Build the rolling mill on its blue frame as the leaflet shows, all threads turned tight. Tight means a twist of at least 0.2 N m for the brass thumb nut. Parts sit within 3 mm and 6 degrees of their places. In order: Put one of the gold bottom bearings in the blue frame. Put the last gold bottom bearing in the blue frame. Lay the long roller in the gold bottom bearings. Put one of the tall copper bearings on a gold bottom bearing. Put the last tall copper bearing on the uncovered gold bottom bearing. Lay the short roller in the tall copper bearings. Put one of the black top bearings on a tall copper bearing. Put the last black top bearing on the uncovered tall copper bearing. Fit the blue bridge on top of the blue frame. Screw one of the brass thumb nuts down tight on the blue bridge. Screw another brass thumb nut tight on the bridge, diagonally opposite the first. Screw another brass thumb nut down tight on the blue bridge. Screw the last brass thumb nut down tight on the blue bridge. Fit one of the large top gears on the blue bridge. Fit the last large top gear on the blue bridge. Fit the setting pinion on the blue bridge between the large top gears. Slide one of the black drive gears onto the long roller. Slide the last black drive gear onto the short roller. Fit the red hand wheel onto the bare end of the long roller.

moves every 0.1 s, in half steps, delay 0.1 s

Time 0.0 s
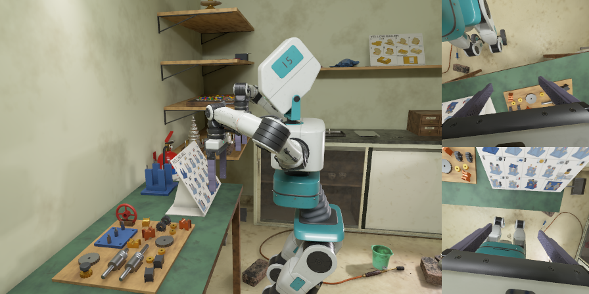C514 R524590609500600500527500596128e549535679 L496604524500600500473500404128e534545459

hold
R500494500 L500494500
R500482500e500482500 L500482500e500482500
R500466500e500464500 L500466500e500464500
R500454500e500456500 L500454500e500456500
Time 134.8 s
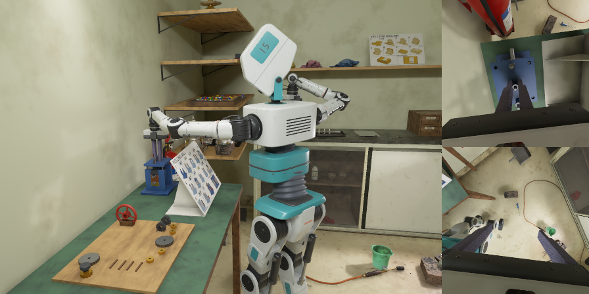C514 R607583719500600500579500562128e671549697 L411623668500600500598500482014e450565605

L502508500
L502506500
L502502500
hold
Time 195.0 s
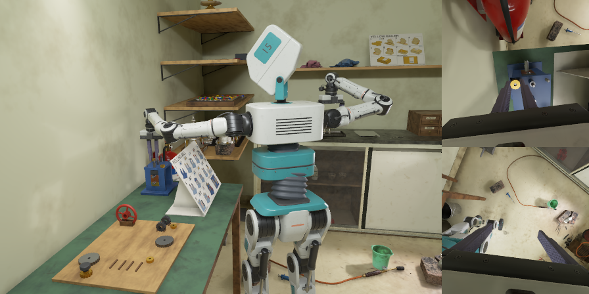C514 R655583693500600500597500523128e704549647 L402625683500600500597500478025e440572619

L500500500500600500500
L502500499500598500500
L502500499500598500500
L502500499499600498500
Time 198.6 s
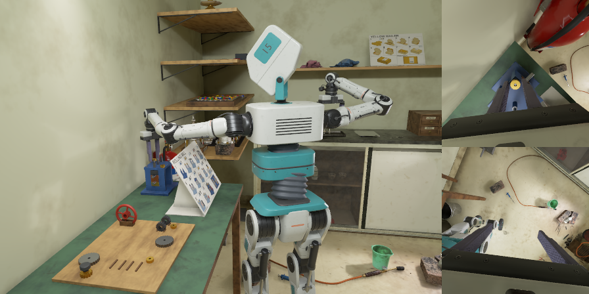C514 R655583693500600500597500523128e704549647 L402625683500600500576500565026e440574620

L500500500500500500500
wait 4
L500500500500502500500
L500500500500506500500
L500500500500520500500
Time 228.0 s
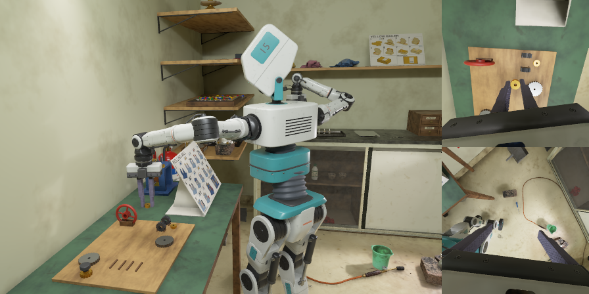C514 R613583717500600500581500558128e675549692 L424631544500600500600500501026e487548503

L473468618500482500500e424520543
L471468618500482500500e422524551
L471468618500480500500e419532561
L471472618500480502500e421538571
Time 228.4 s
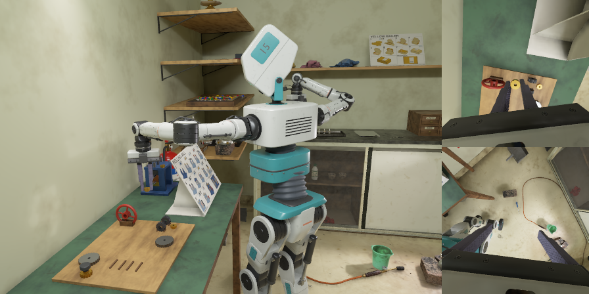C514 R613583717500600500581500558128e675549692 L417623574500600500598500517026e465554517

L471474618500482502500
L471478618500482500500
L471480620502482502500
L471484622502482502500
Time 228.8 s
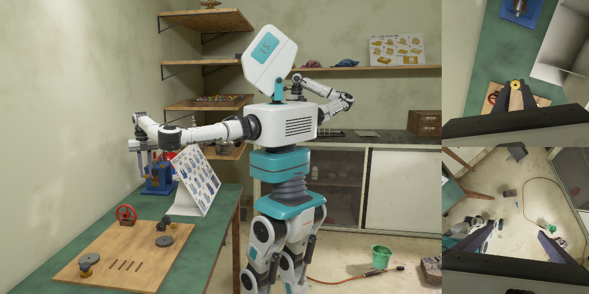C514 R612583717500600500581500558128e675549692 L410618600500600500595500531026e449563537

L471488622500482502500e455524618
L471494624500484502500e465512624
L471496624500484502500
L471498622500482502500
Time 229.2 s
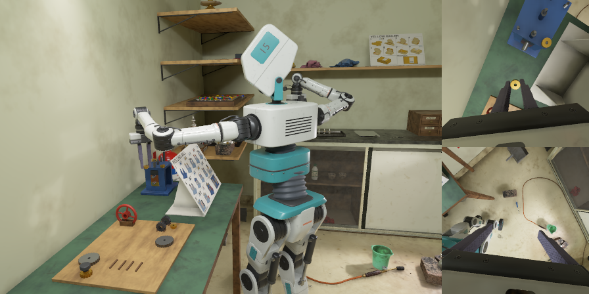C514 R613583717500600500581500558128e675549692 L404616627501600499590499544026e441567565

L471500620500482502500
L473502608502486504500
L475500594502488504500
L479506572502490502500
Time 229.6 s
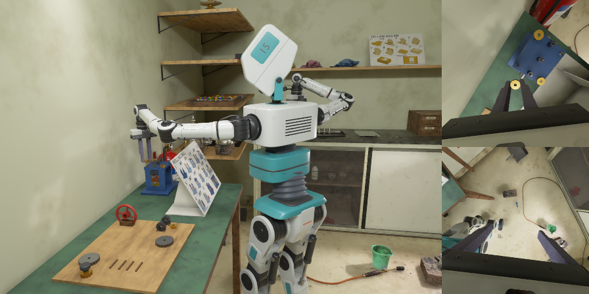C514 R613583717500600500581500558128e675549692 L399616651501600500584499555026e444564594

L486520546500494502500
L490524522
L494518506
L498510500
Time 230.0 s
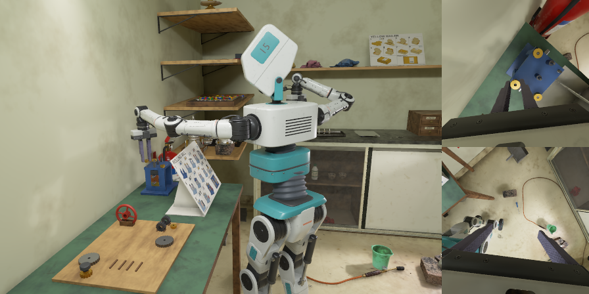C514 R613583717500600500581500558128e675549692 L397620657500600499582500557026e447563603

hold
hold
hold
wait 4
L502506498
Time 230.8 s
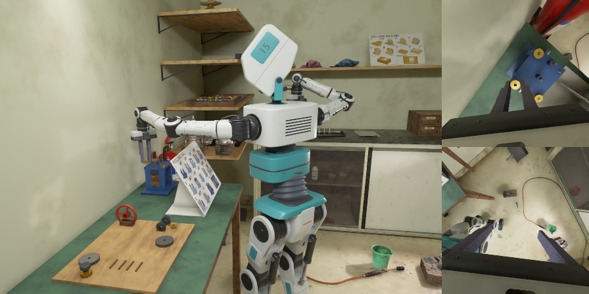C514 R613583717500600500581500558128e675549692 L397620657500600500582500557026e447564603

L504512498502500500500
L502512500
L500510500
L502510500
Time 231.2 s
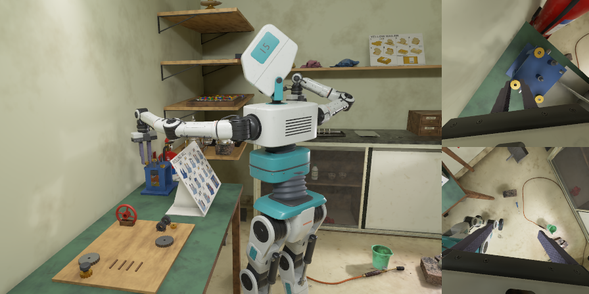C514 R612583717500600500581500558128e675549692 L397622657500600501582500557026e446565601

L500512500
L500512500
L500510500
hold
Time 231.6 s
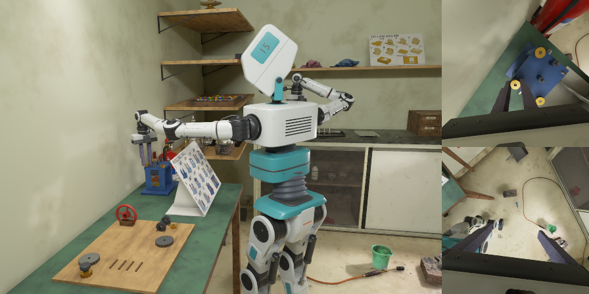C514 R613583717500600500581500558128e675549692 L397625657500600500582500557026e446566601

hold
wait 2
L500506500500504500500
L500506500500520500500
L500506500500540500500
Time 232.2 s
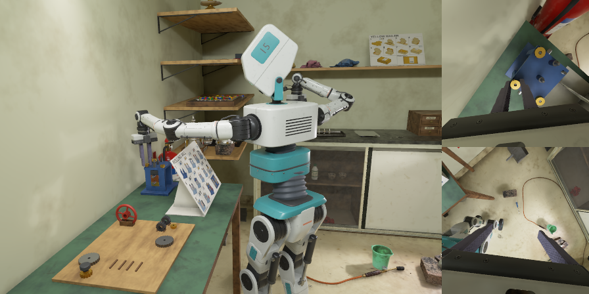C514 R613583717500600500581500558128e675549692 L397625657500600501584500554026e446566601

L500506500500562500500
L500506500500586500500
L500506500500600500500
L500506500500604500500
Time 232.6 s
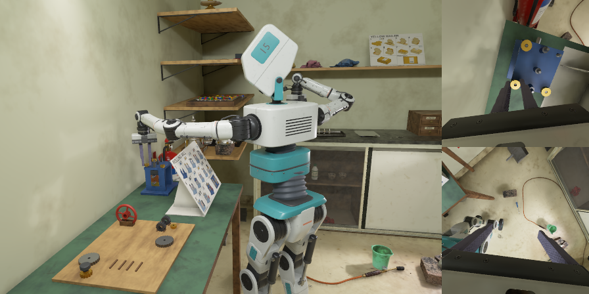C514 R613583717500600500581500558128e675549692 L397625657500600501600500504026e446566601

L500506500500604500500
L500506500500604500500
L500506500500606500500
L500506500500606500500
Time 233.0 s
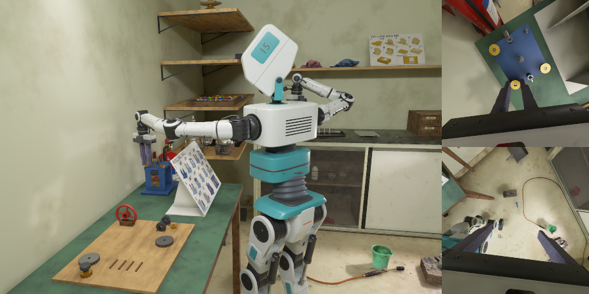C514 R613583717500600500581500558128e675549692 L397625657500600500573500432026e446565601

L500506500500604500500
L500506500500604500500
L500506500500606500500
L500506500500606500500
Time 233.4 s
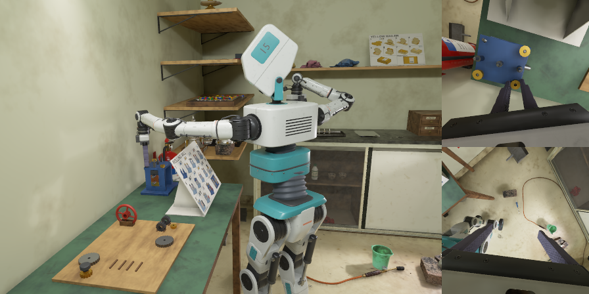C514 R613583717500600500581500558128e675549692 L397625657500600500503500400026e446565600

L500506500500594500500
L500506500500574500500
L500506500500550500510
L500506500500528500500
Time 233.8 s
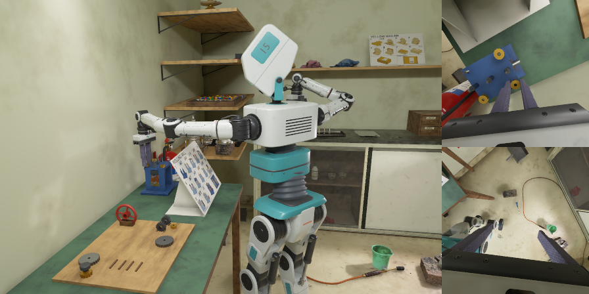C514 R613583717500600500581500558128e675549692 L397625657500600500443500418026e446564600

hold
L498506500500498500500
L500500500500482500500
L500498500500462500500
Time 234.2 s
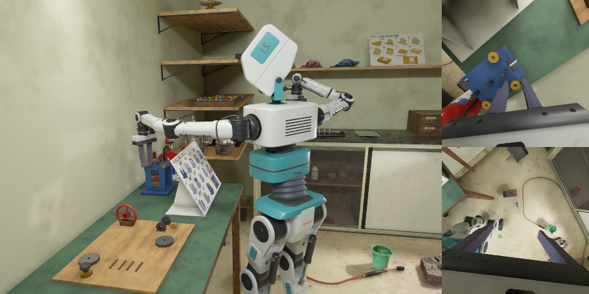C514 R613583717500600500581500558128e675549692 L397626657500600500439500420036e446565600

L500498500500440500500
L500500500500418500500
L500500500500404500500
L500500500500400500500
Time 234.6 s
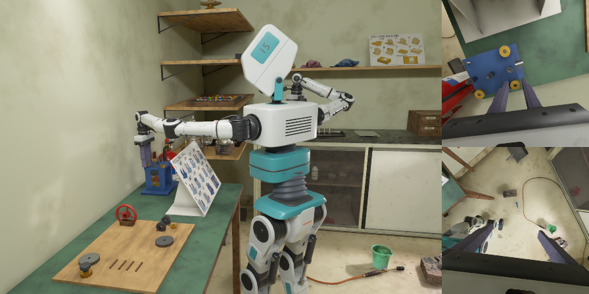C514 R613583717500600500581500558128e675549692 L397625657500600500487500401036e446565600

L500500500500402500500
L500500500500402500500
L500498500500400502500
L500498500500400502500
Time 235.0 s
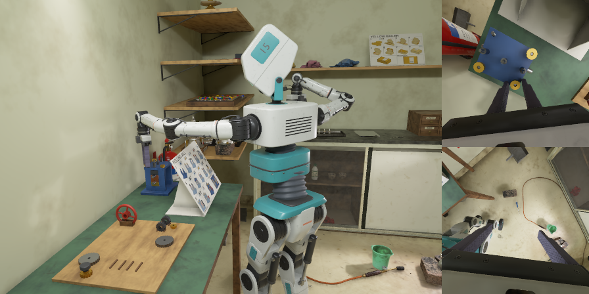C514 R613583717500600500581500558128e675549692 L397625657500600500559500419036e446565600

L500500500502402500500
L500500500502402500500
L500500500500400500500
L500500500500400500500
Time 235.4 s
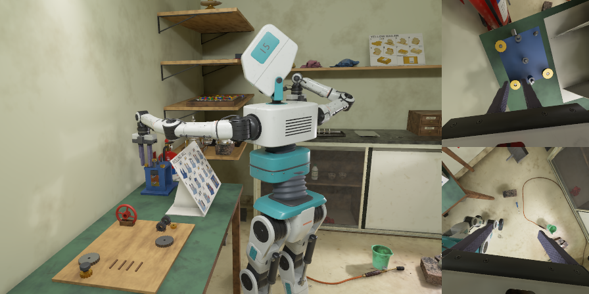C514 R613583717500600500581500558128e675549692 L397625657500600500596501472036e446565600

L500500500500402500500
L500500500500402500500
L500500500500412500500
L500500500500430500500
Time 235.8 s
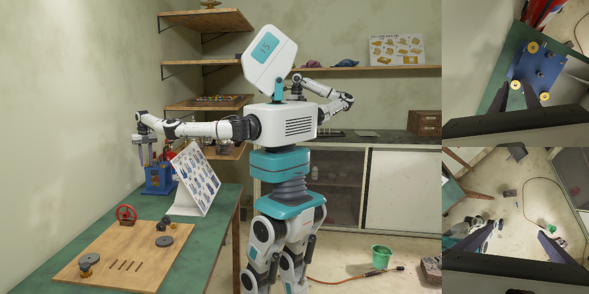C514 R613583717500600500581500558128e675549692 L397625657500600500585500553036e446566600

L500500500500452500464
L500500500500474500500e502508500
L500500500500488500500
hold
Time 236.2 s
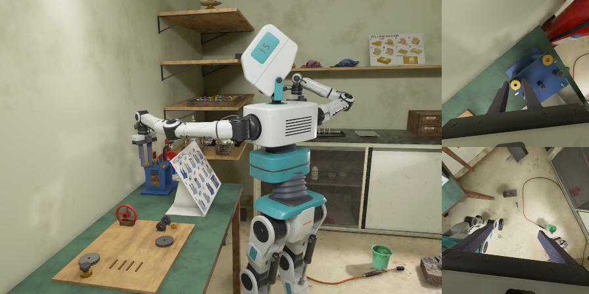C514 R613583717500600500581500558128e675549692 L397625657500600500565500576034e446566600

hold
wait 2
L500500500500502500500
L500500500500506500500
L500500500500520500500
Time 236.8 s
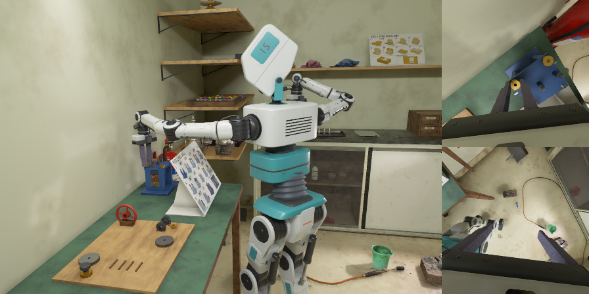C514 R613583717500600500581500558128e675549692 L397625657500600500564500577026e446567601

L500500500500538500500
L500500500500560500500
L500500500500584500500
L500500500500596500500
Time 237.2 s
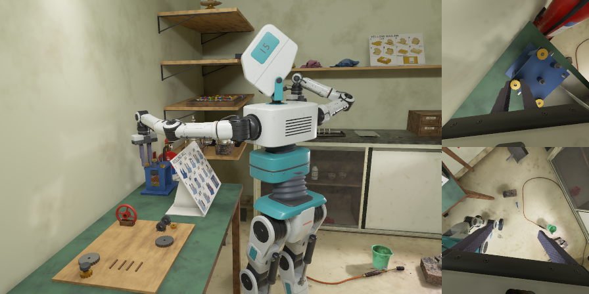C514 R613583717500600500581500558128e675549692 L397625657500600500583500556026e446566600

L500500500500598500500
L500500500500600500500
L500500500500600500500
L500500500500600500500
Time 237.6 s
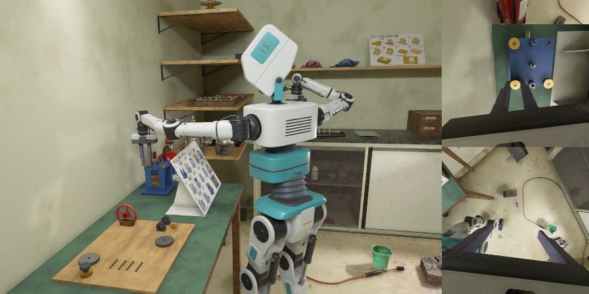C514 R613583717500600500581500558128e675549692 L397625657500600500597500475026e446566600

L500500500500600500500
L500500500500598500500
L500500500500598500500
L500500500500600500500
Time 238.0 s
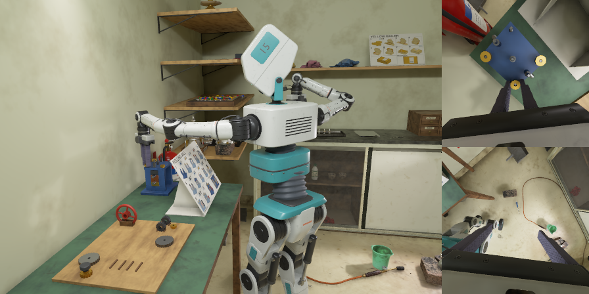C514 R613583717500600500581500558128e675549692 L397625657500600500554500416026e446565600

L500500500500600500500
L500500500500600500500
L500500500500600500500
L500500500500590500500
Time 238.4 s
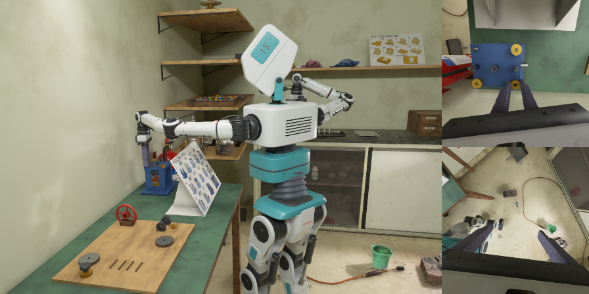C514 R613583717500600500581500558128e675549692 L397625657500600500480500402026e446565600

L500500500500570500500
L500500500500548500510
L500500500500526500500
hold
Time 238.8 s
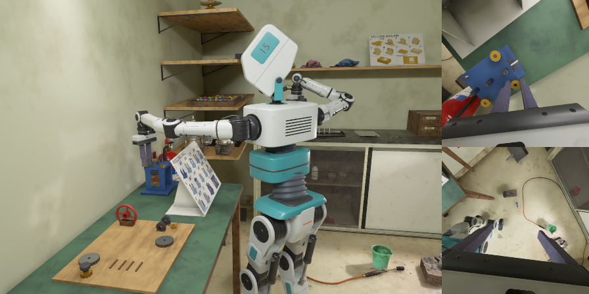C514 R613583717500600500581500558128e675549692 L397625657500600500439500420026e446564600

L500500500500498500500
L500500500500482500500
L500500500500462500500
L500500500500438500500
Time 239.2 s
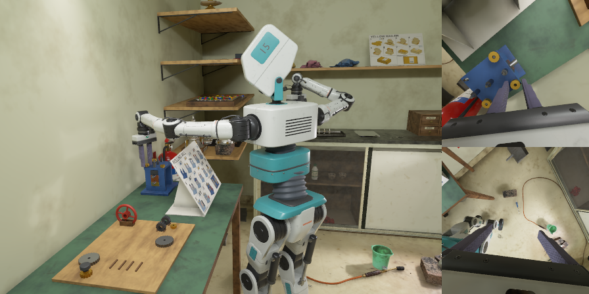C514 R613583717500600500581500558128e675549692 L397625657500600500444500417036e446564600

L500500500500418500500
L500500500500406500500
L500500500500402500500
L500500500500400500500
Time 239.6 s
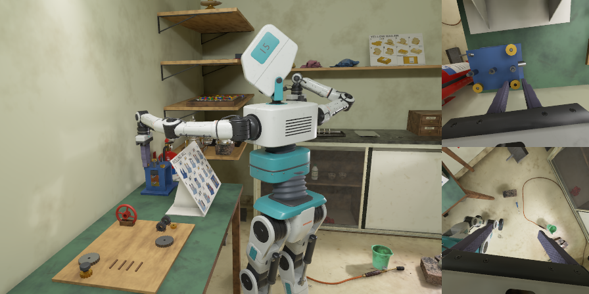C514 R613583717500600500581500558128e675549692 L397625657500600500505500400036e446565600

L500500500500400500500
L500500500500402500500
L500500500500402500500
L500500500500400500500
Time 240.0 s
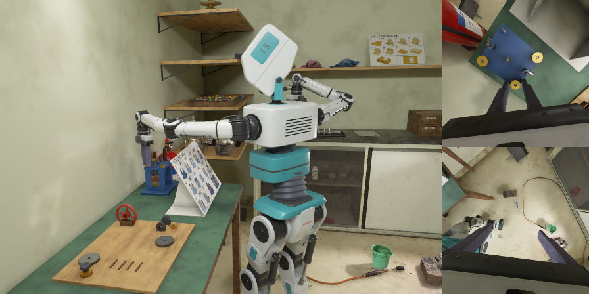C514 R613583717500600500581500558128e675549692 L397625657500600500572500431036e446565601

L500500500500400500500
L500500500500402502500
L500500500500402502500
L500500500502400500500
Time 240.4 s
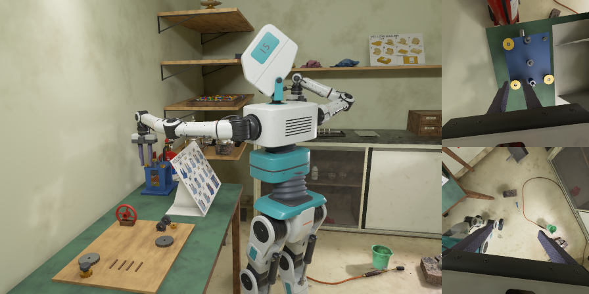C514 R613583717500600500581500558128e675549692 L397625657500600500599500490036e446565601

L500500500502400500500e500512498
L500500500500412500500
L500500500500430500500
L500500500500452500464
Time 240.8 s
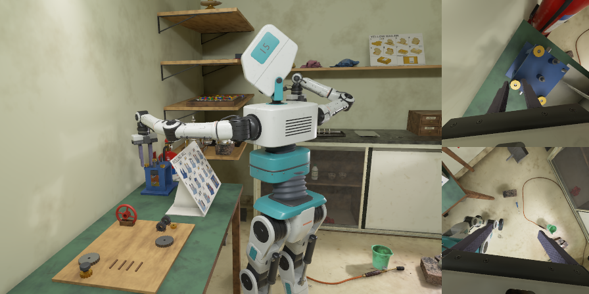C514 R613583717500600500581500558128e675549692 L397625657500600500581500558036e446567601

L500500498500474500500
L500500500500490500500
hold
hold
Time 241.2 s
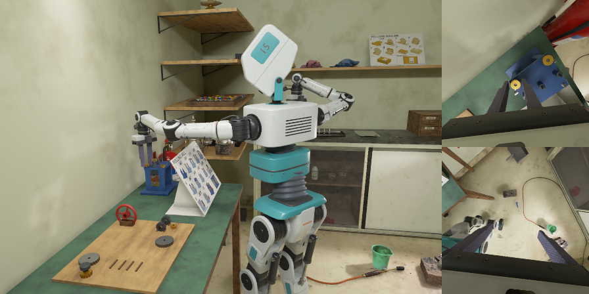C514 R613583717500600500581500558128e675549692 L397625657500600500565500576030e446567600

L500500500500500500500
hold
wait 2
L500500500500502500500
L500500500500506500500
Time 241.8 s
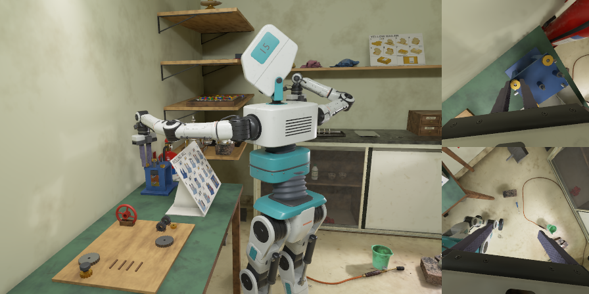C514 R613583717500600500581500558128e675549692 L397625657500600500565500576026e446567600

L500500500500518500500
L500500500500538500500
L500500500500562500500
L500500500500582500500
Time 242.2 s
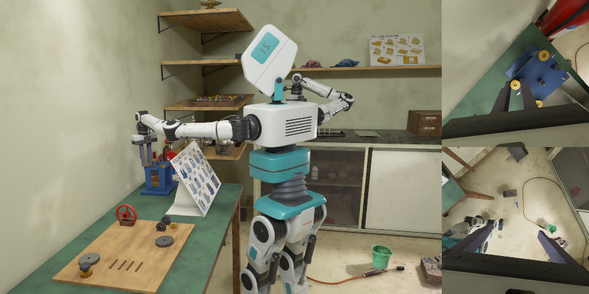C514 R613583717500600500581500558128e675549692 L397625657500600500584500554026e446567600

L500500500500594500500
L500500500500598500500
L500500500500598500500
L500500500500600500500
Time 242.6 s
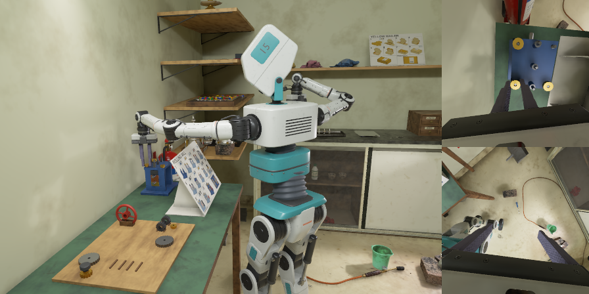C514 R613583717500600500581500558128e675549692 L397625657500600500599500484026e446566600

L500500500500600500500
L500500500500598500500
L500500500500598500500
L500500500500600500500
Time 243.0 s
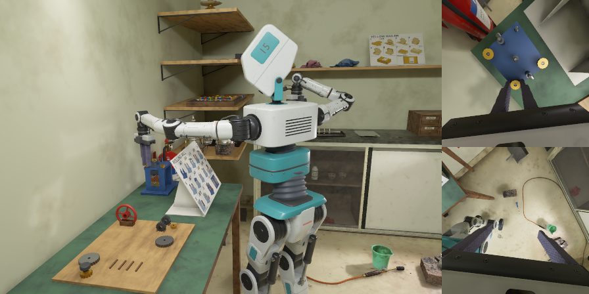C514 R613583717500600500581500558128e675549692 L397625657500600500561500421026e446565600

L500500500500600500500
L500500500500598500500
L500500500500598500500
L500500500500600500500
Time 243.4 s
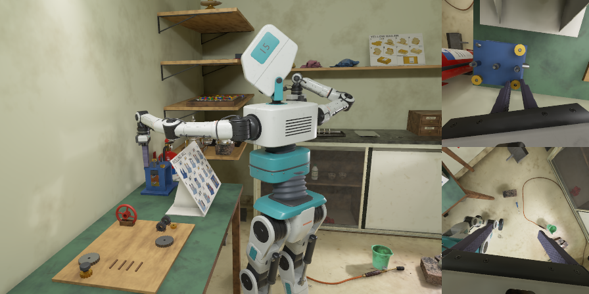C514 R613583717500600500581500558128e675549692 L397625657500600500490500400026e446565600

L500500500500590500500
L500500500500570500500
L500500500500548500510
L500500500500526500500
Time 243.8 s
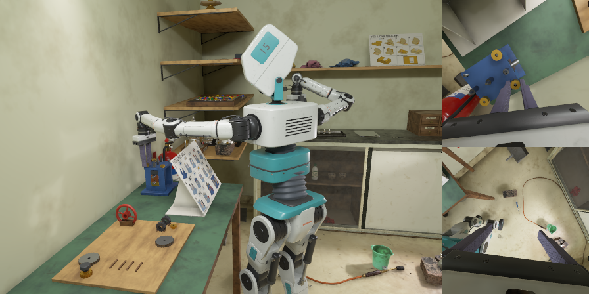C514 R613583717500600500581500558128e675549692 L397625657500600500440500420026e446564600

hold
L500500500500498500500
L500500500500482500500
L500500500500462500500
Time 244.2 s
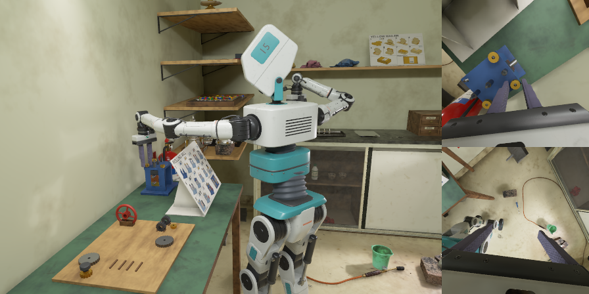C514 R613583717500600500581500558128e675549692 L397625657500600500441500419036e446564600

L500500500500438500500
L500500500500416500500
L500500500500406500500
L500500500500402500500
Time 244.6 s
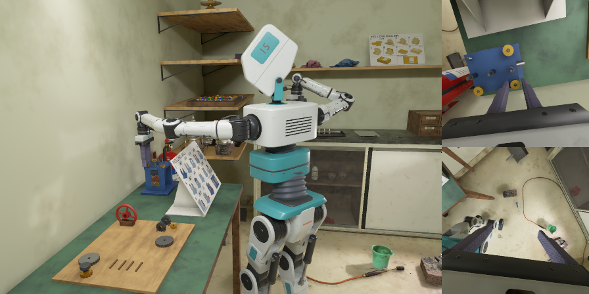C514 R613583717500600500581500558128e675549692 L397625657500600500486500401036e446565600

L500500500500402500500
L500500500500402500500
L500500500500400500500
L500500500500400500500
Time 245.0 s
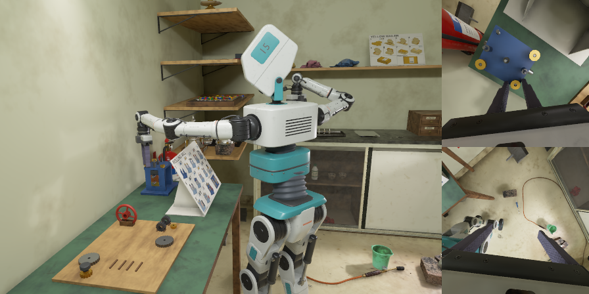C514 R613583717500600500581500558128e675549692 L397625657500600500565500424036e446565601

L500500500500402500500
L500500500500402500500
L500500500500400502500
L500500500500400502500
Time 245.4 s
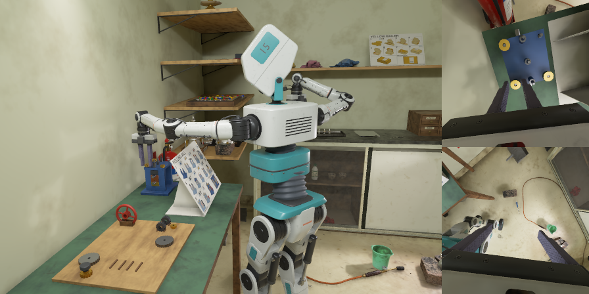C514 R613583717500600500581500558128e675549692 L397625657500600500600500490036e446565600

L500500500500402500500
L500500500500402500500
L500500500500410500500
L500500500500428500500
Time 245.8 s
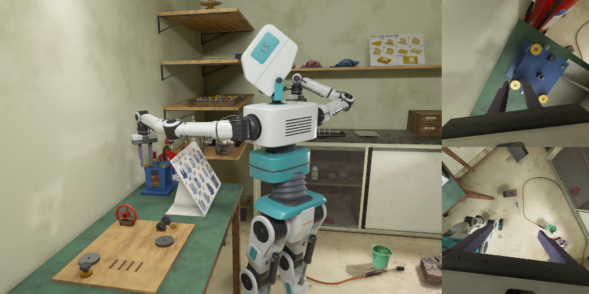C514 R613583717500600500581500558128e675549692 L397625657500600500585500552036e446566601

L500500500500452500464
L500500500500476500500
L500500500500490500500
hold
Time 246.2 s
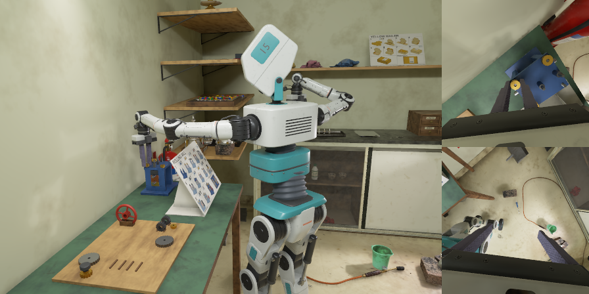C514 R613583717500600500581500558128e675549692 L397625657500600500564500577026e446566601

hold
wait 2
L500502500500502500500
L500502500500506500500
L500502500500520500500
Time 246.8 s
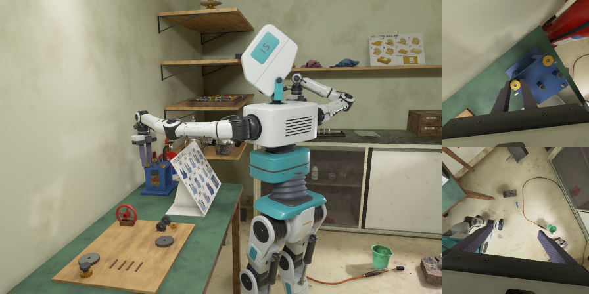C514 R613583717500600500581500558128e675549692 L397625657500600500566500575026e446566601

L500502500500538500500
L500502498500560500500
L500502498500582500500
L500502498500594500500
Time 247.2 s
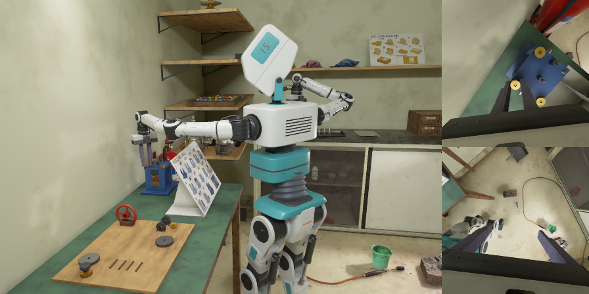C514 R613583717500600500581500558128e675549692 L397625657500600500592500540026e446565601

L500502498500598500500
L500502498500600500500
L500502498500600500500
L500502498500598500500
